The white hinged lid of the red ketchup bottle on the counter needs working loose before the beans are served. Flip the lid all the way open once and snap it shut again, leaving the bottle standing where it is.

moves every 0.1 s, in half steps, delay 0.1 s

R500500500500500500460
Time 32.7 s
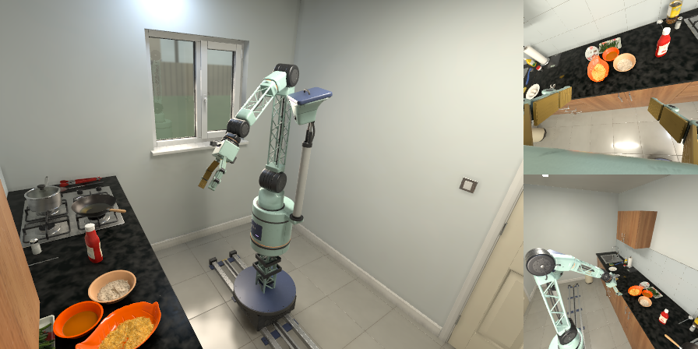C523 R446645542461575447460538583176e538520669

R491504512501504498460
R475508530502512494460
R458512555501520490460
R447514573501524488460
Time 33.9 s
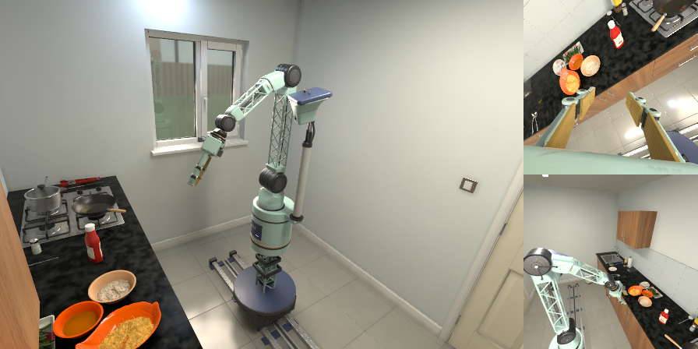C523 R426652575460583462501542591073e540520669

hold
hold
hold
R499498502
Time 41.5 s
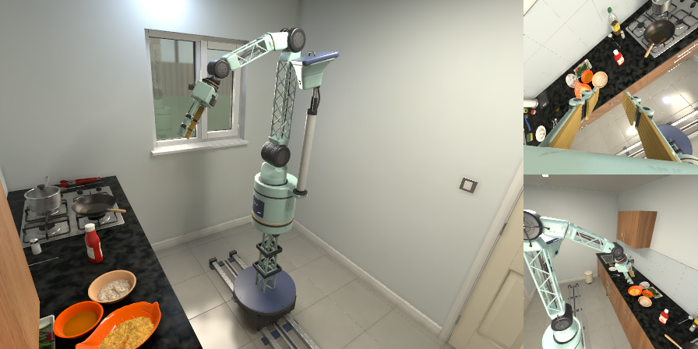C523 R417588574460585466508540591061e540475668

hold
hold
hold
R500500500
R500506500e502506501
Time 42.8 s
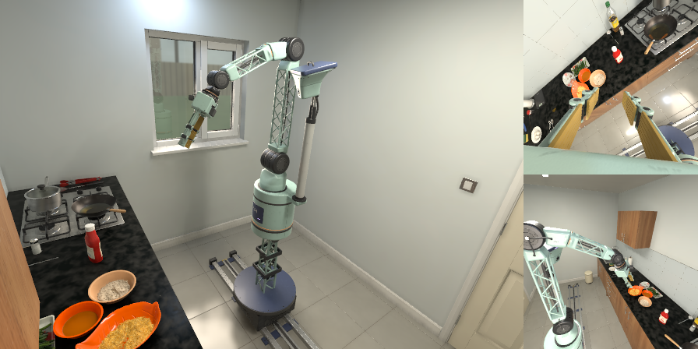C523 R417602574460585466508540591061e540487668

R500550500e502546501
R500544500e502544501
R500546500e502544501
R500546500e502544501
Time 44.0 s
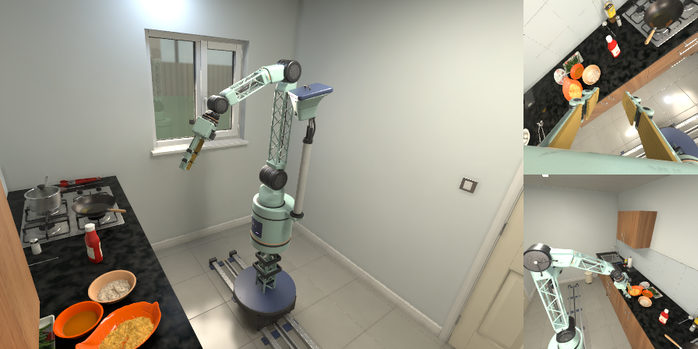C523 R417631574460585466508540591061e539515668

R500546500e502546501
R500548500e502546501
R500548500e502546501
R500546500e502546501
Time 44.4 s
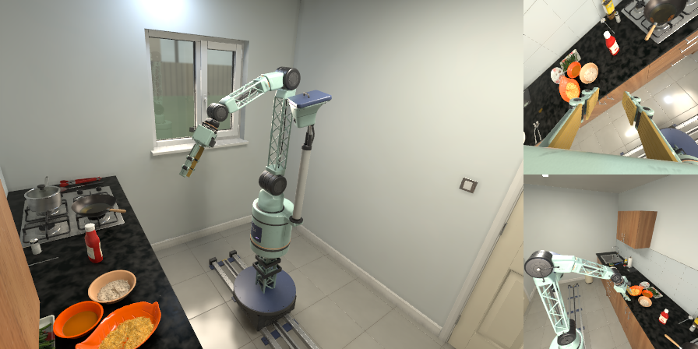C523 R417641574460585466508540591061e539524668

R500544500e502546501
R500546500e502546501
R500546500e502546501
R500548500e502546501
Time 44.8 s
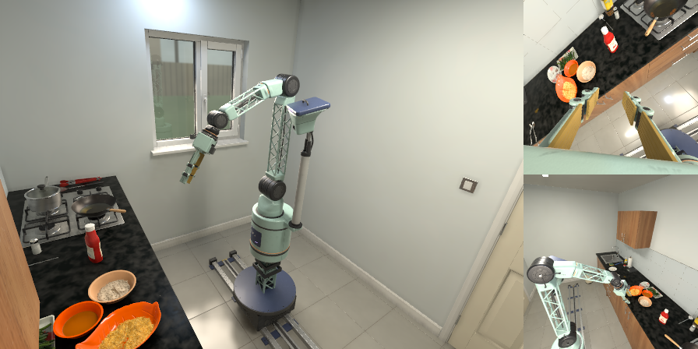C523 R417650574460585466508540591061e539534668

R500544500e501546502
R500544500e501546502
R500546500e502546501
R500546500e502546501
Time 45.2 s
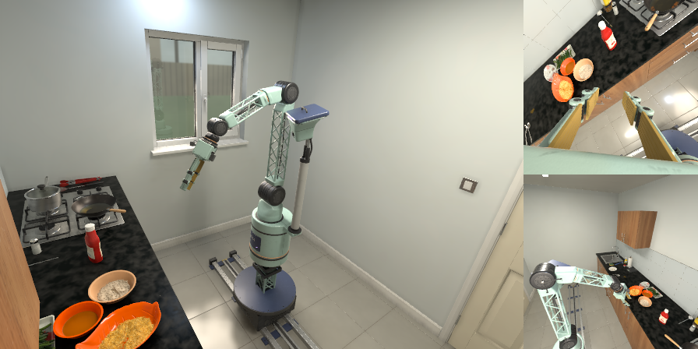C523 R417659574460585466508540591061e539544668

R500538500e503546503
R500530500e505542504
R500522500e505530504
R500514500e502516501
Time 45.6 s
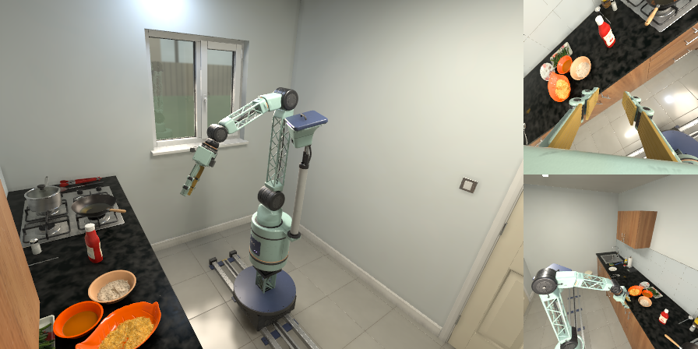C523 R417667574460585466508540591061e540553668

hold
hold
hold
B500503500
B500511500
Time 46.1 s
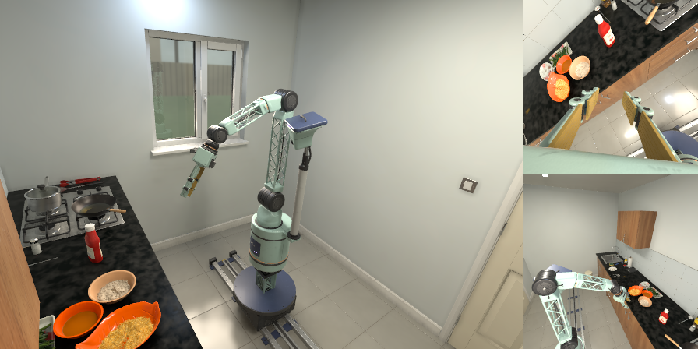C523 R417668574460585466508540591061e540555668

B500522500
B500534501
B500544501
B500552501
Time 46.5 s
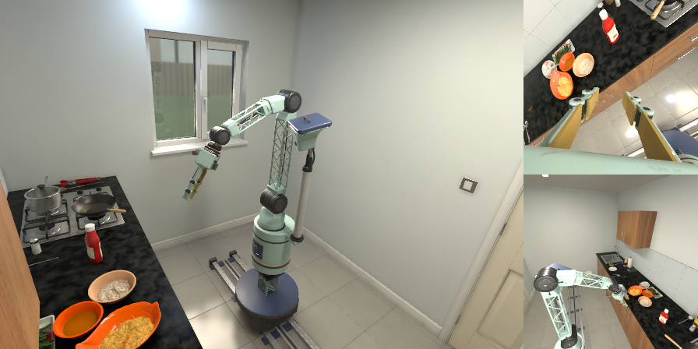C523 R422668566460585466508540591061e544555662

B500558500
B500563500
B500566501
B500567501
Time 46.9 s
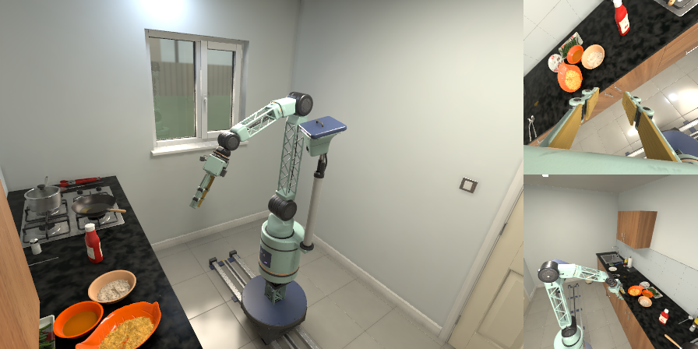C523 R436668546460585466507540591061e557555643

B500565501
B501561501
B501555501
B500547501
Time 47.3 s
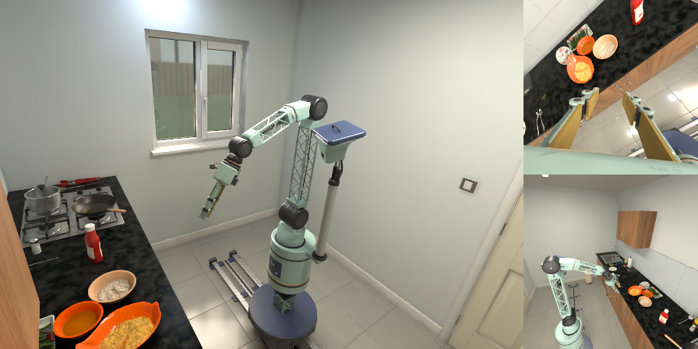C523 R452668524460585466507540591061e573555621

B500538500
B500528500
R498502499498500499500 B500517500
B500506501
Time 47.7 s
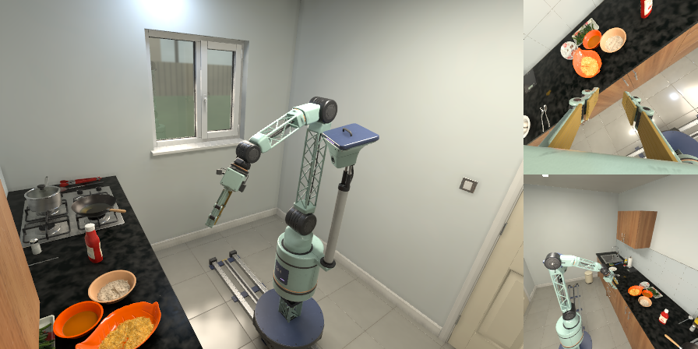C523 R460668511460585466507539592061e582555607

B500501507
B500499516
B500500527
B500500537
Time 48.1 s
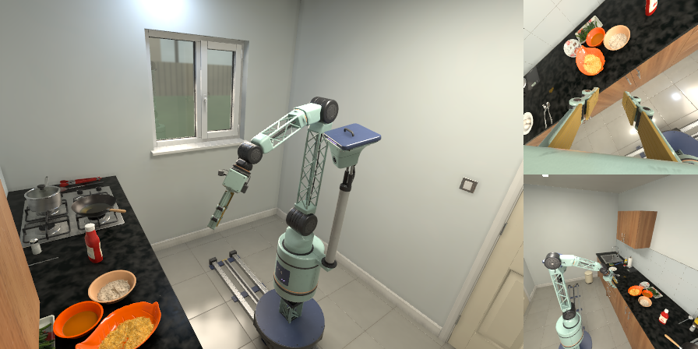C523 R463668508461585465505540591061e583555606

B500501547
B500501556
B500500564
B500500570
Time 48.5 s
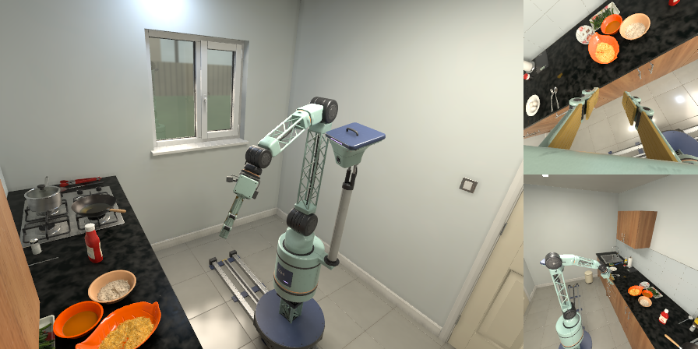C523 R478668492466585460492540591061e583555606

B500500576
B500500580
B500500584
B500500585
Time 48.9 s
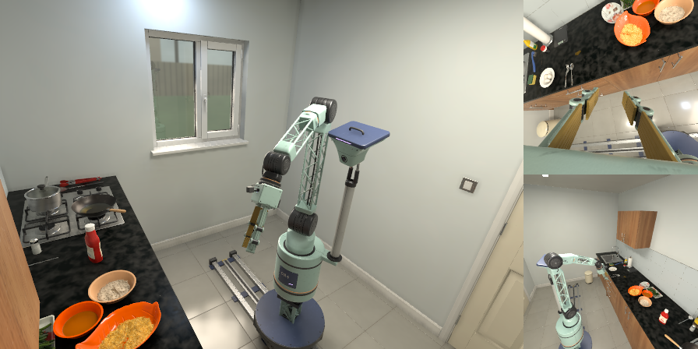C523 R505668472475585454473539588061e583555606

B500500585
B500500584
B500500583
B500500579
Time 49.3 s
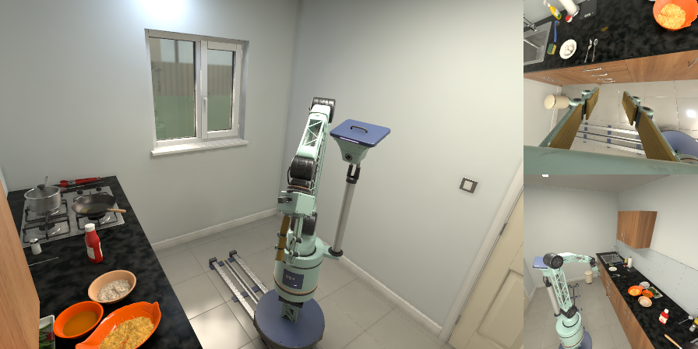C523 R540668457487585449452539579061e583555605

B500500574
B500500567
B500500560
B500500551
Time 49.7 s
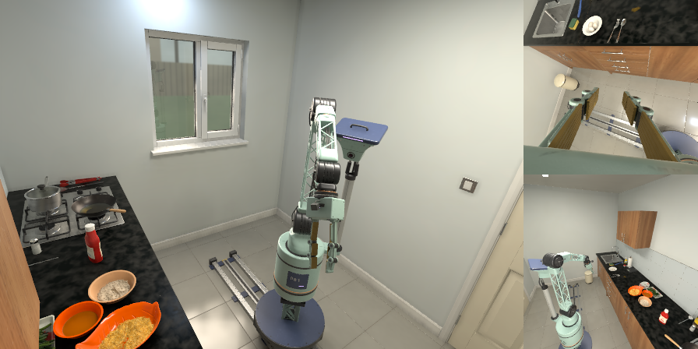C523 R572668451497585448437539567061e583555605

B500500542
B500500533
B500500523
B500500512
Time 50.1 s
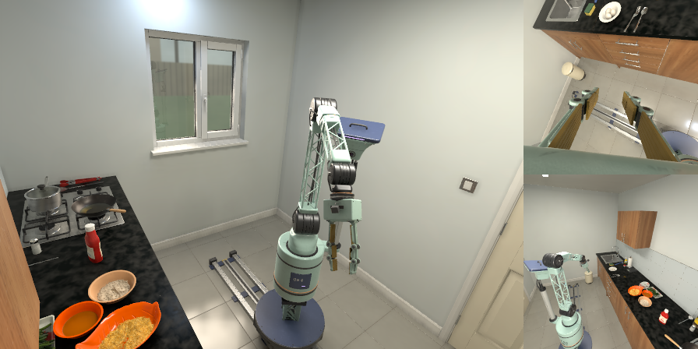C523 R589668451504585448430540559061e583555606

hold
hold
hold
hold
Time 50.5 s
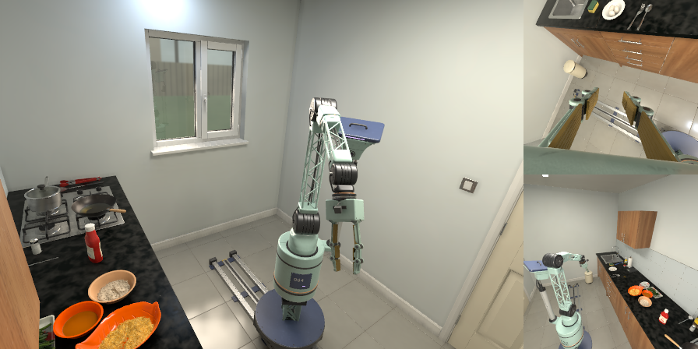C523 R591668451505585448429540558061e583555606

R513486491493496502500
R526470482485492502500
R542450474478490504500
R552436471472488505500
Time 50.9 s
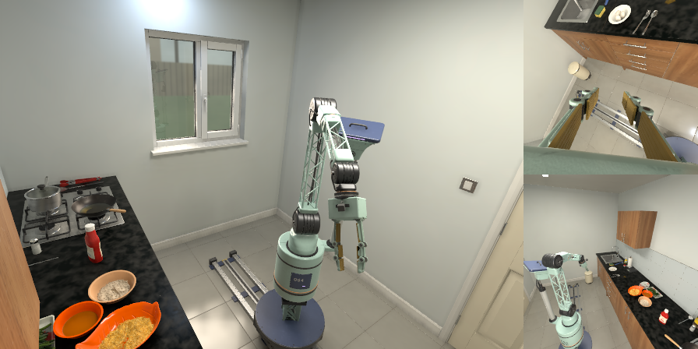C523 R595664448506582443427543553061e583555607

R558422468466486503500
R552414469463486500500
R536404466459490497500
R524398467458494495500
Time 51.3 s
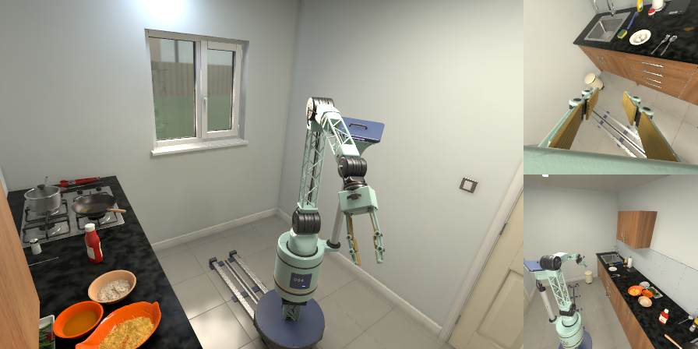C523 R605648442509567427422550536061e581556614

R513394468458496493500
R510392472458498493500
R504388476458500493500
R503388482458500493500
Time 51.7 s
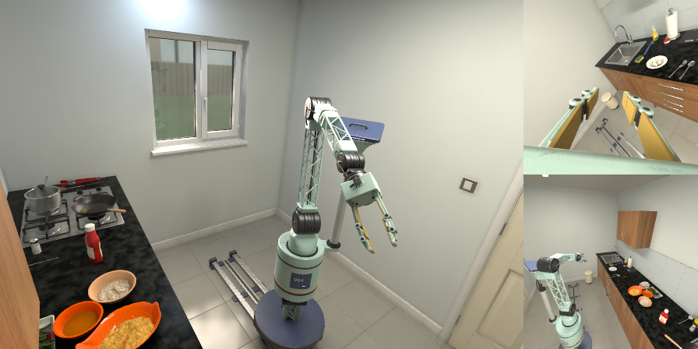C523 R607630436513548413423560521061e580557622

R503386490458500493500
R502386501458500493500
R502390517460500493500
R506394533464498494500
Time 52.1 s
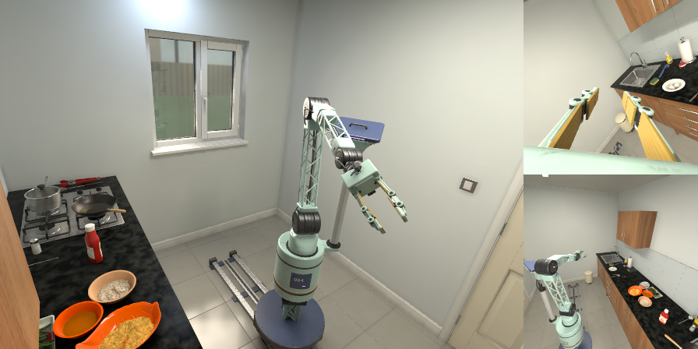C523 R608604434515520403426567503061e579558628

R525404546469494492500
R547418554474490491500
R565432559478486488500
R572440563483484487500
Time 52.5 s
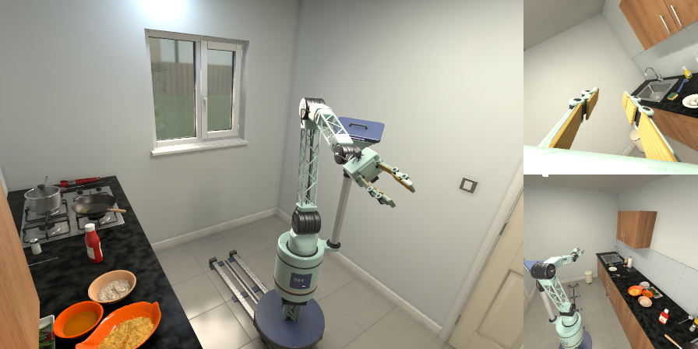C523 R614586444519500402430570486061e576560638

R576446564485482486500
R577448569487480486500
R576450573489478487500
R574450578489476487500
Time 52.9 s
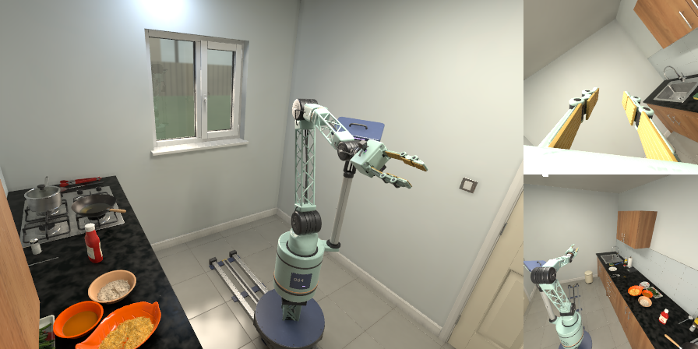C523 R629574457529489405439575473061e568563646

R569452581490476485500
R564450584490476483500
R554448590491476481500
R545444593491476481500
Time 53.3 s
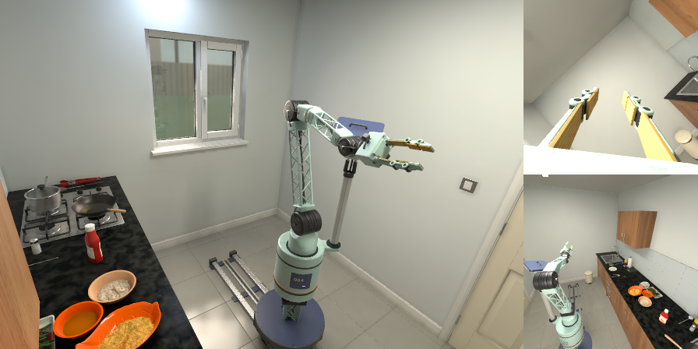C523 R640566471538480410451578462061e558566653

R528440595491478481500
R510436592491482481500
R488432588489486480500
R471432583489490480500
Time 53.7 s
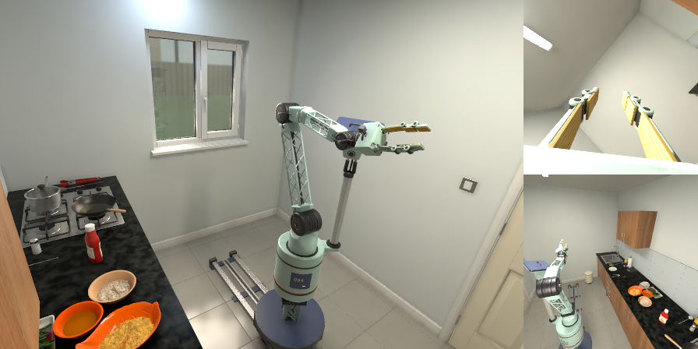C523 R645552492546468417469582451061e546572661

R461434583489492480500
R455436581489492480500
R453438582490492483500
R454442583490494483500
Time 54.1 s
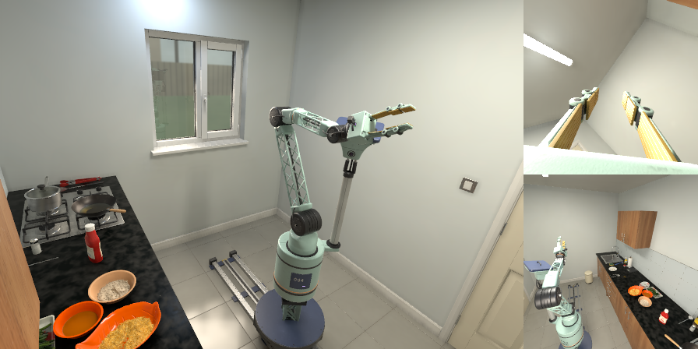C523 R636539508545456422483581444061e538580673

R450444586488496482500
R450450584488494482500
R453452589488494484500
R449456588490494485500e460554549
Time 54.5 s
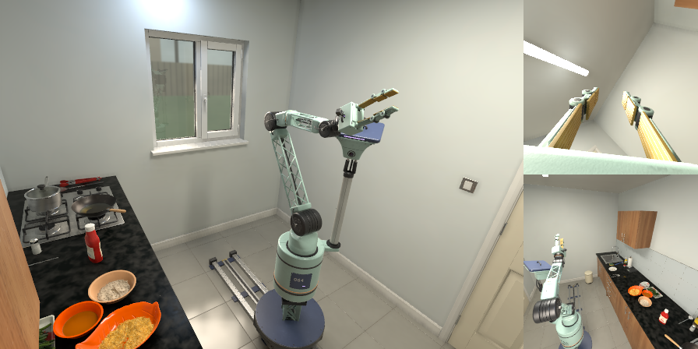C523 R626528526543446427495579438061e531591686

R445458587490494483500e444556539
R448460590490492483500e450556538
R447464587490494485500e490556559
R451468586490494485500e507554564
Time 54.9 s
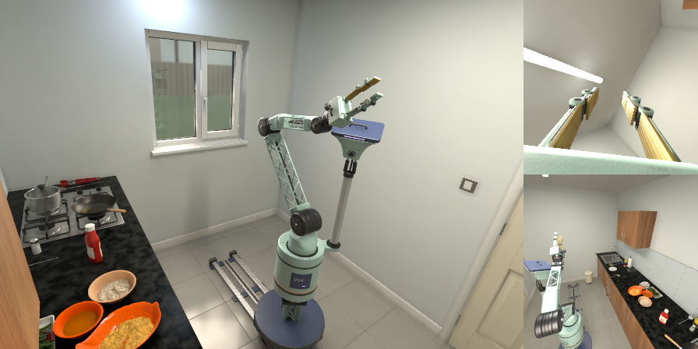C523 R615519544539437433507575434061e522602696

R453472589490492485500e495556555
R443472586491490481500
R447474593488488482500
R447474593489488480500
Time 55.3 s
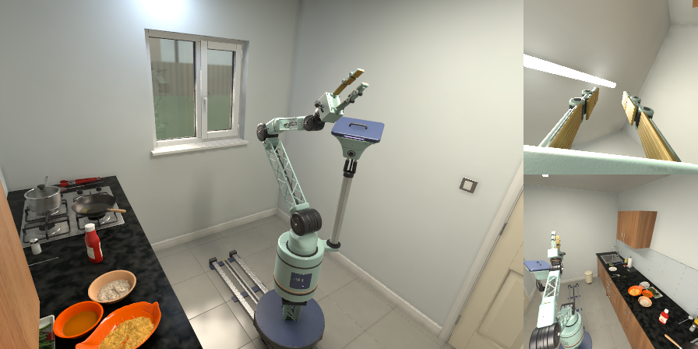C523 R605513562535429440519569430061e521615708

R440476589489486478500
R452474599489482478500
R438472589488480476500
R447468593486476475500
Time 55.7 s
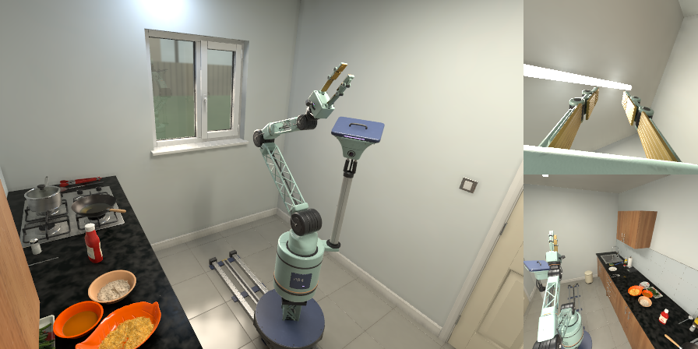C523 R593508582531420448536560429061e515627715

R448466590484474475500
R445466589482474476500
R441468587480472476500
R440470583479472478500
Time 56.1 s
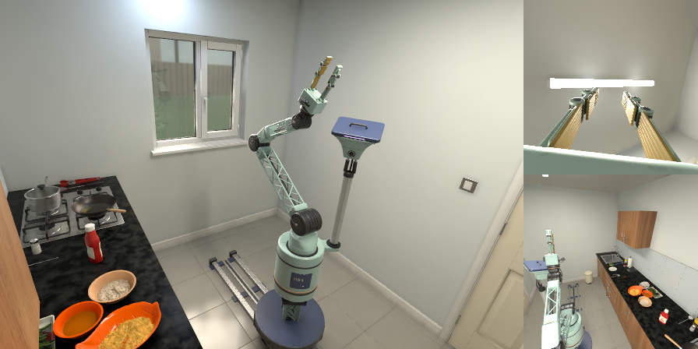C523 R584502598525412460555547431061e508637718

R439472581479472478500
R433474577479474478500
R434476573479472480500
R432480568479472480500
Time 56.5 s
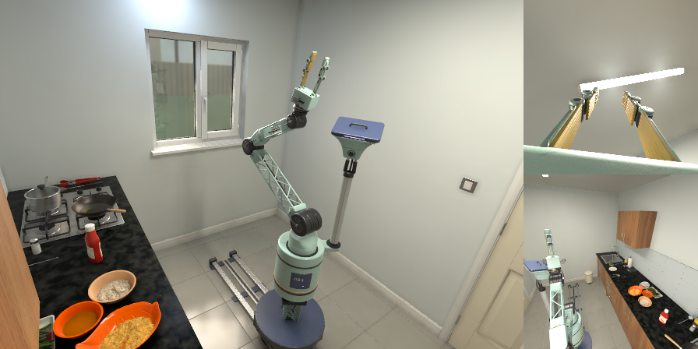C523 R571497615518405476574529439061e498643715

R427484563479472480500
R429486561479472480500
R427488555479470480500
R429492549479470480500
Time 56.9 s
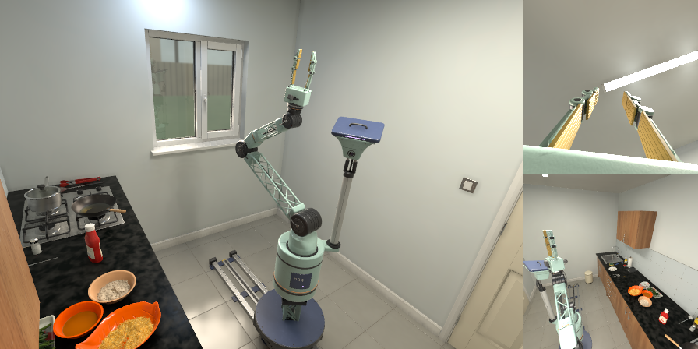C523 R555493630506400492589509455061e487646708

R433494540480474482500
R443496532483478485500
R457498521487484488500
R473498515490488491500
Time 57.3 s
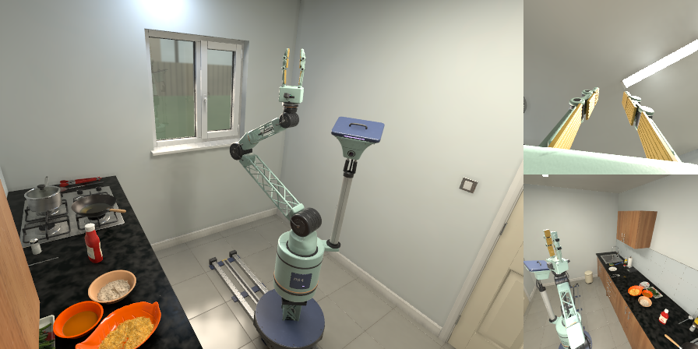C523 R542492638496400504596495471061e478648700

R484498504
R495498503497498497500
hold
hold
